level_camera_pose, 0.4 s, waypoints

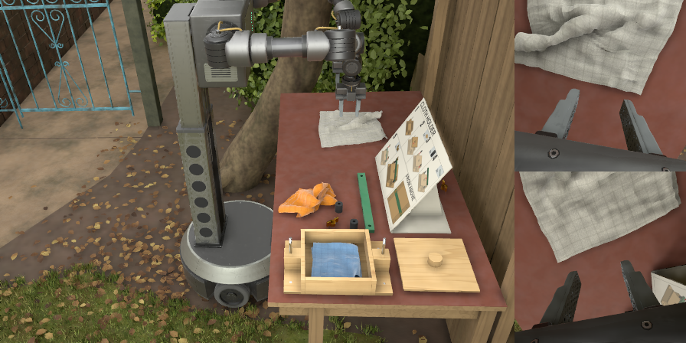R 304 1018 1735, 0 100 0, 100 0 -6, 50. L 319 1019 1964, 0 100 1, -100 0 6, 50. Base. Camera 1968, -3 59 80, 100 5 0
R576755684500600500600500494050 L580755741500600501400500506050 B500500500

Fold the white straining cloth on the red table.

R586783689500600500599500512055 L588783742500600500400500508054
